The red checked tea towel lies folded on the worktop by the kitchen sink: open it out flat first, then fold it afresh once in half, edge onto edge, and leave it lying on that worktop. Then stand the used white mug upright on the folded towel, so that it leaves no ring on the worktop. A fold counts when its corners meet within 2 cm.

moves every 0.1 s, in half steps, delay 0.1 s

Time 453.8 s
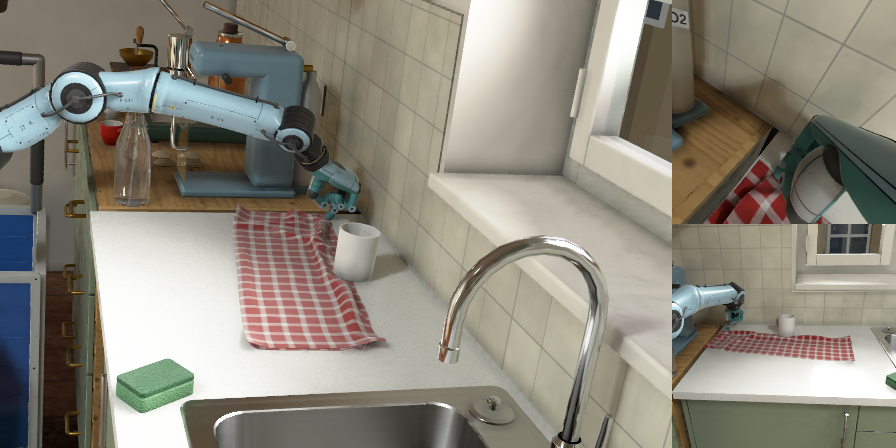C520 R516673746497598519591495542000t525553596i521555647m508552588r488548578l474546571e381610713

R496500499i500498500
R495494496i500497499
R496488492
R500480489i500498499
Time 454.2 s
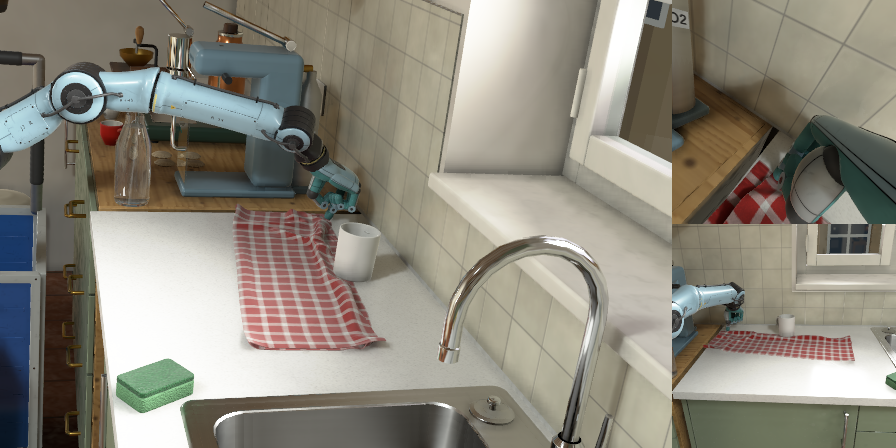C520 R516672745496598519591495542000t525553596i521551646m508552588r488548578l474546571e381610713

R505474487i499504502
R509472486i499505502
R509476486i499504502
hold
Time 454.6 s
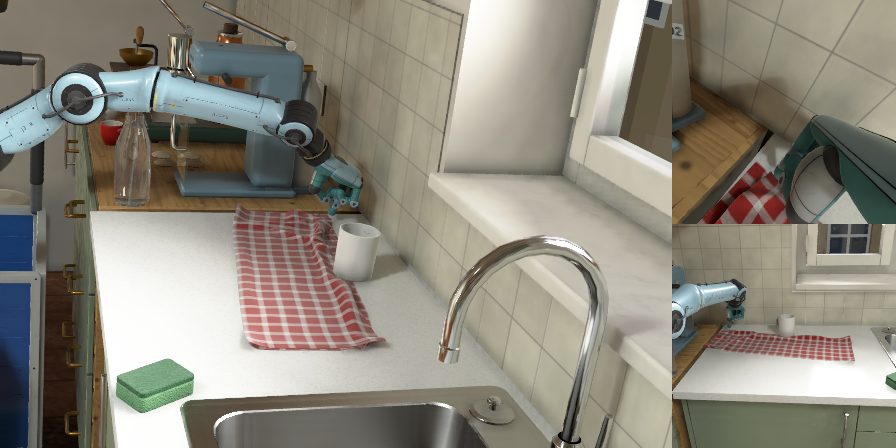C520 R518668743497598519591495542000t525552596i521555648m508552588r488548578l474546571e382611712

hold
R498500499
hold
hold
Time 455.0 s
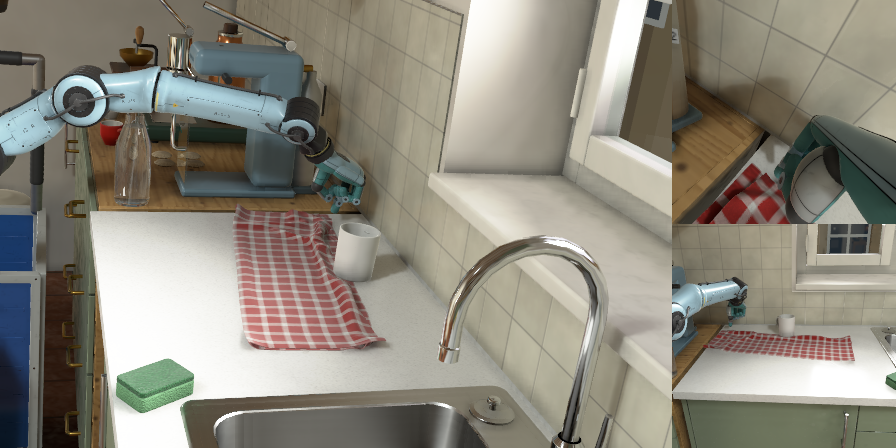C520 R518667743497598519591495542000t525553596i521556648m508552588r488548578l474546571e382612712

R494512511
R491522518
R491528520
R491524514
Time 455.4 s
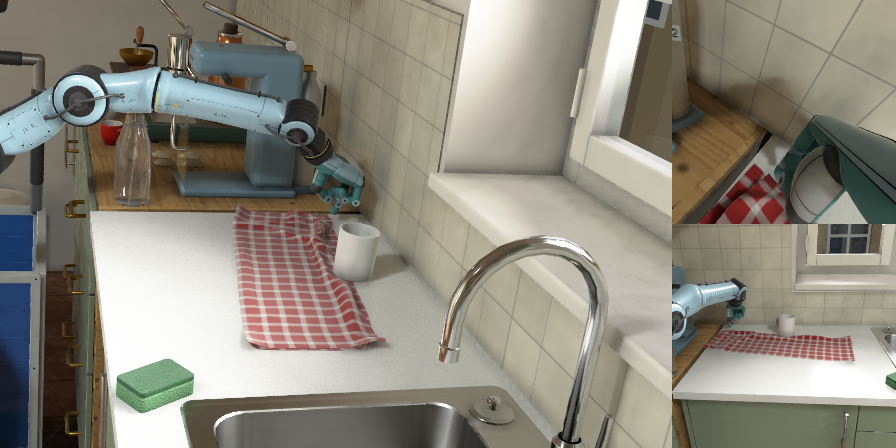C520 R518669745497598519591495542000t525553596i521557648m508552588r488548578l474546571e382611712

R494520506
R497516503e522516504
R499512502
R502508505
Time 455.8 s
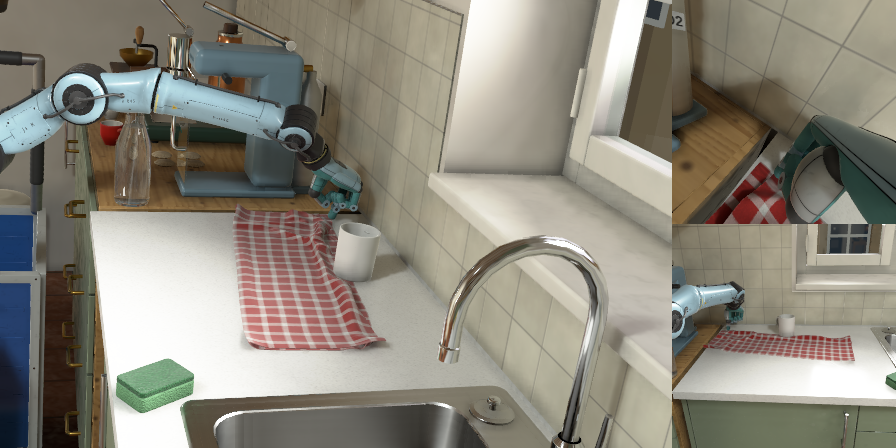C520 R517672746497598519591495542000t525553596i521557648m508552588r488548578l474546571e381611713

R502504507
R503502510i500501500
R500502511
R500502513
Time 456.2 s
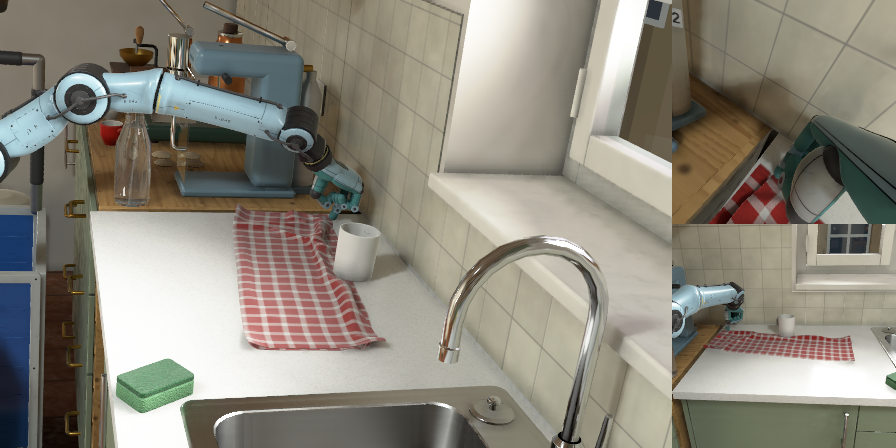C520 R518673747497598519591495542000t525553596i521556647m508552588r488548578l474546571e383611714

R497502514i500500501
R496502516
R496502516i500499500
R496502516i500502500
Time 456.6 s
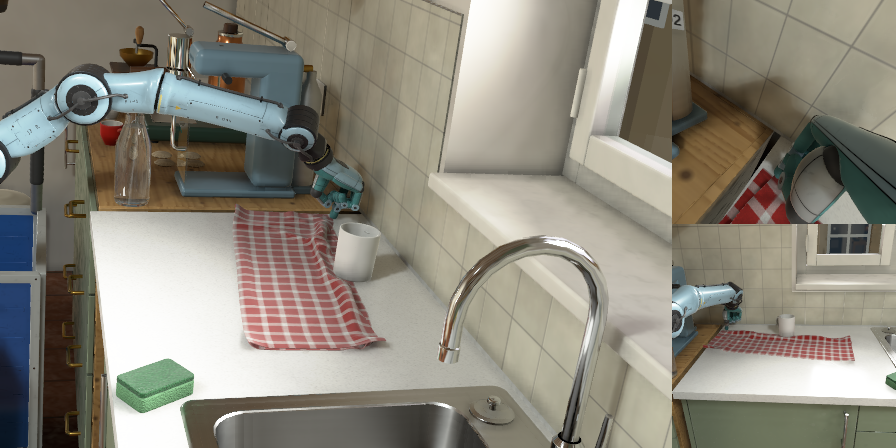C520 R518673749497598519591495542000t525553596i521556648m508552588r488548578l474546571e383611715

Ri499503501
R498502506
hold
Ri499503501
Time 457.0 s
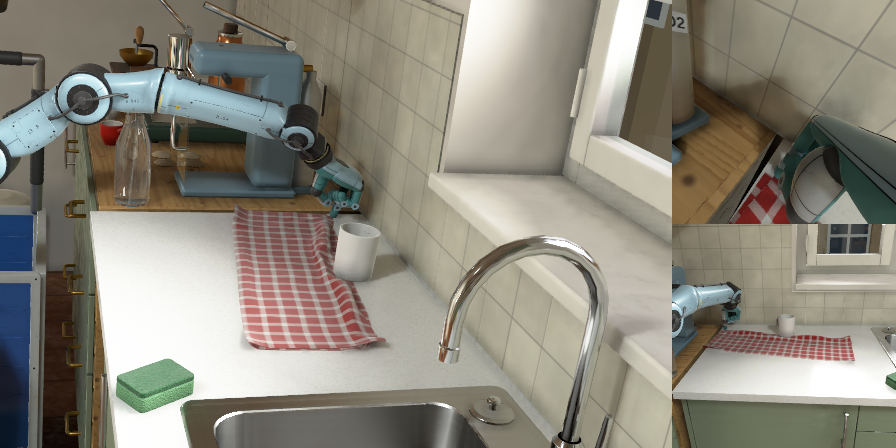C520 R518673751497598519591495542000t525552596i521556648m508552588r488548578l474546571e383611716

hold
hold
R495502502502500501500
R494502506504500501500
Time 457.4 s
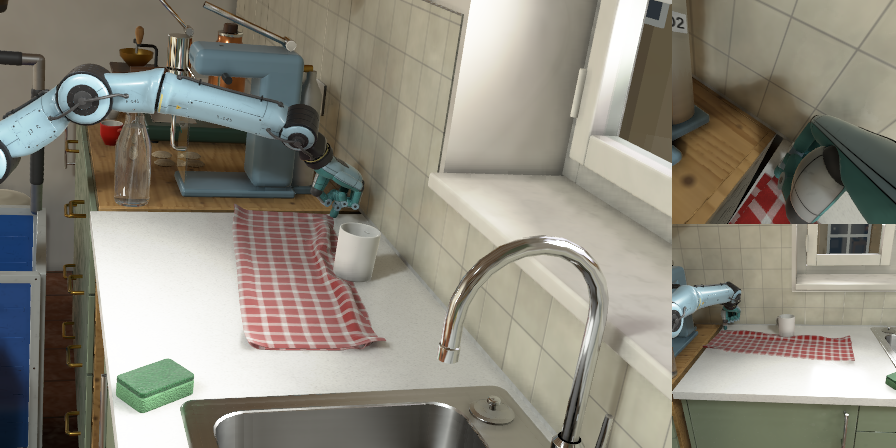C520 R518673751497598519591495542000t525553596i520557648m508552588r488548578l474546571e383611716

R491504507506500502500
R491504507506500502500
R491502507506500502500
R491502507506500502500
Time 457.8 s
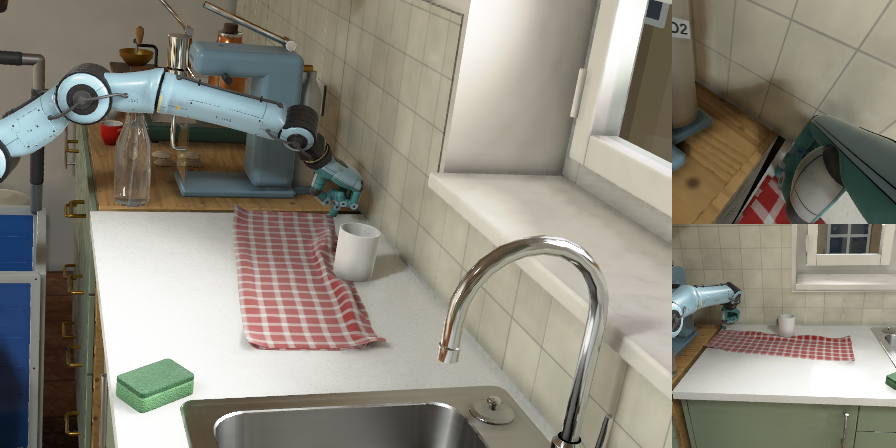C520 R518673752496598522591495542000t525553596i520558649m508552588r488548578l474546571e383611716

R492498505i500501500
R495494502
R498486495502500501500i500499500
R502476488
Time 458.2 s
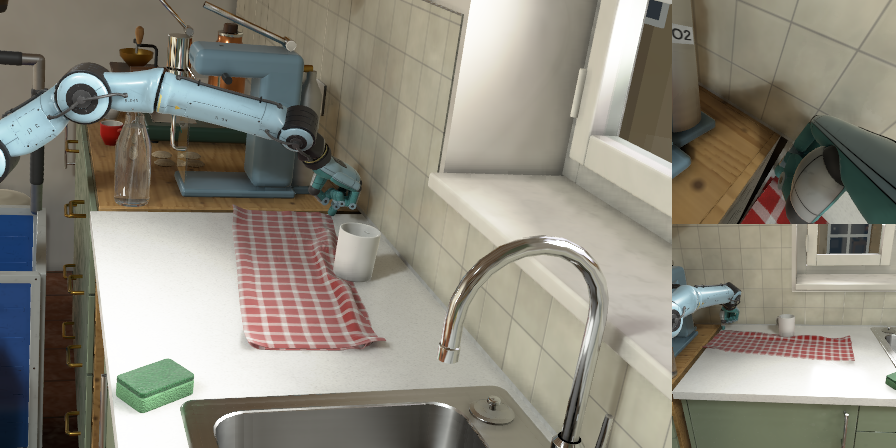C520 R517673753495597523591495541000t525553596i520559648m508552588r488548578l474546571e382611716

R505470481
R505470481
R504476484
R499486491
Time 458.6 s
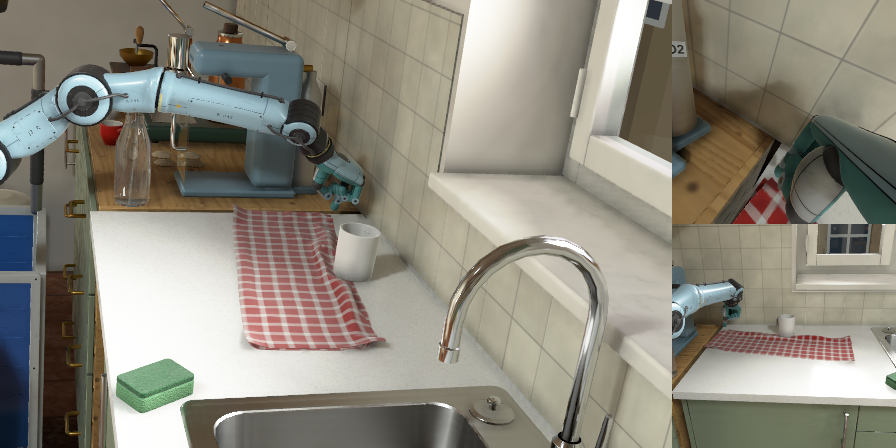C520 R518668750494597524591495541000t525553596i520558648m508552588r488548578l474546571e383612714

hold
hold
hold
R485486476498506499500
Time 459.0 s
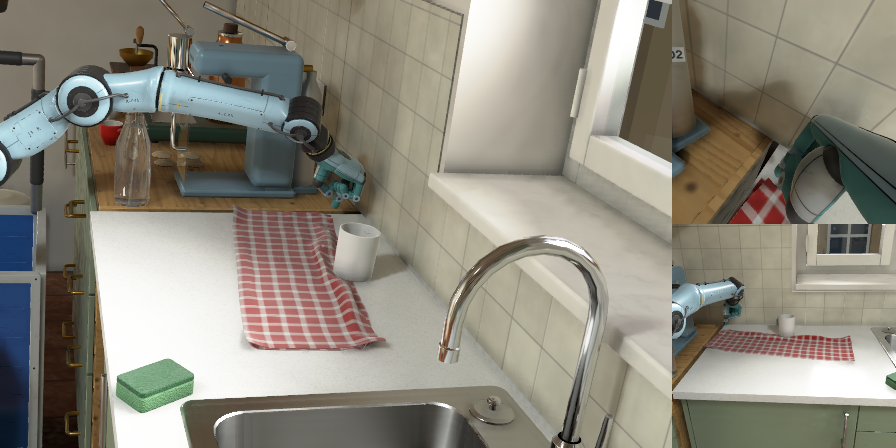C520 R518667750495597524591495541000t525553596i520558648m508552588r488548578l474546571e383612714

R473472450496512499500
R460456422494518498500
R454452409492522497500
R451456399492524497500
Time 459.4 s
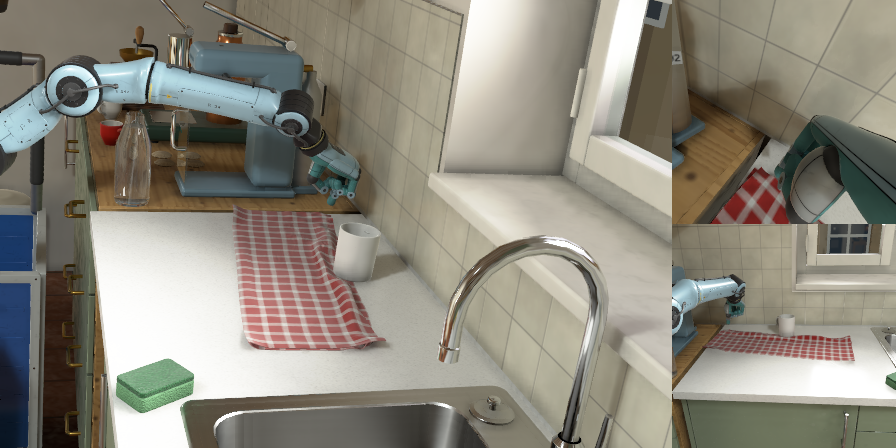C520 R515662742497597522593495535000t525553596i520558648m508552588r488548578l474546571e379607712

R448460392492526497500
R446472380490530498500
R444480373489532500500
R444486367489534500500
